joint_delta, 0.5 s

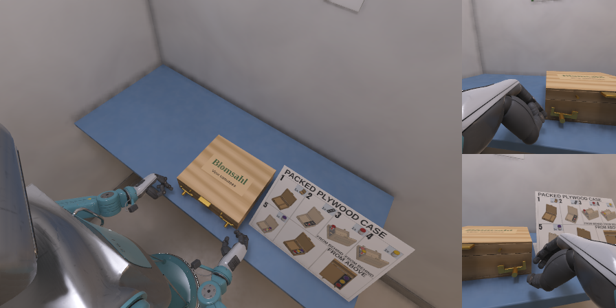R joints -2 55 -59 116 -61 -54 152, 355 -221 47, 57 46 -68, 79 -52 31, 23, tips 15 28 124, 21 66 126, 4 65 125. L joints -12 26 -38 112 -44 -30 111, 374 87 48, 43 -61 -67, -90 -37 -24, 0, tips 21 -44 80, 17 -48 124, 6 -44 74. Torso joints 396. Base. Camera 152 -290 922, 48 25 -84, 54 -84 6

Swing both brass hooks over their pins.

R499500501498494502509509t546535483i504551491m500540502 Lt499500501i500500500m500500500 B500500500
